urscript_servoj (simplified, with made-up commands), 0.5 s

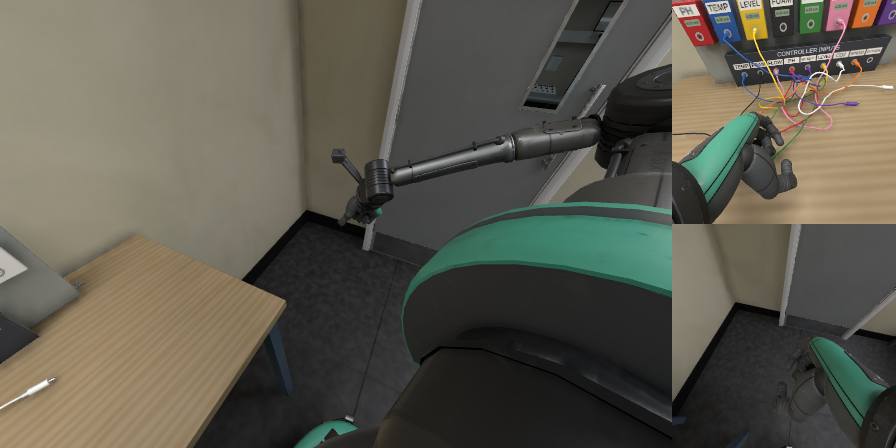R joints 14 111 -30 130 54 -56 138, 417 -417 170, 37 27 -89, 26 -95 -19, 10, tips 18 29 107, 18 65 108, 7 43 74, -10 40 66, -21 39 60. L joints 62 127 -114 119 53 11 69, 232 497 64, 30 -42 -86, -81 -58 0, 12, tips 17 -28 106, 18 -66 108, 6 -44 75, -10 -40 66, -22 -39 59. Torso joints 294. Base. Head -43 37. Camera 97 -60 559, 54 -54 -64, -68 -73 5
right: servoj([0.2507, 1.9331, -0.5275, 2.2650, 0.9495, -0.9818, 2.4066])
right: rq_move(229)
right: set_thumb([0.018, 0.029, 0.107])
right: set_index([0.018, 0.065, 0.108])
right: set_middle([0.007, 0.043, 0.074])
right: set_ring([-0.010, 0.040, 0.066])
right: set_little([-0.021, 0.039, 0.060])
left: servoj([1.0853, 2.2208, -1.9960, 2.0800, 0.9172, 0.1920, 1.2127])
left: rq_move(223)
left: set_thumb([0.017, -0.028, 0.106])
left: set_index([0.018, -0.066, 0.108])
left: set_middle([0.006, -0.044, 0.075])
left: set_ring([-0.010, -0.040, 0.066])
left: set_little([-0.022, -0.039, 0.059])
set_torso([0.294])
set_base([0.000, 0.000, 0.0000])
set_head([-0.7457, 0.6429])

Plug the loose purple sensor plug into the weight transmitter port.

right: servoj([0.2511, 1.9330, -0.5240, 2.2707, 0.9476, -0.9885, 2.4106])
right: rq_move(228)
left: servoj([1.0819, 2.2174, -1.9968, 2.0736, 0.9166, 0.1988, 1.2159])
left: rq_move(224)
left: set_thumb([0.018, -0.028, 0.106])
left: set_index([0.018, -0.065, 0.108])
left: set_middle([0.006, -0.044, 0.074])
left: set_little([-0.021, -0.040, 0.059])
set_base([0.016, -0.065, -0.2329])
set_head([-0.7438, 0.6428])
